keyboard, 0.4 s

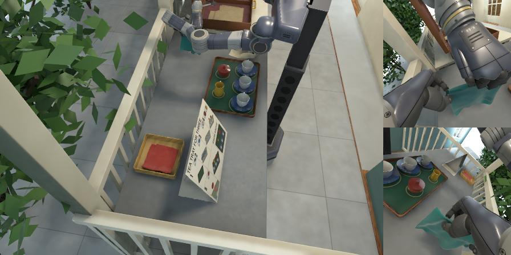R 48 1073 1480, 2 100 1, -4 1 -100, 0, tips 15 40 123, 16 55 125, 7 45 63, -10 43 56, -22 42 51. L -58 1075 1496, 26 97 2, -5 3 -100, 0, tips 16 -39 123, 17 -54 124, 7 -45 62, -10 -43 56, -22 -42 51. Base. Camera 1270, 0 82 57, 100 0 0

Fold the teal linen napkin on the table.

R> a9 r1 w10 e4 L> a6 r1 w22 i1 e4 j8
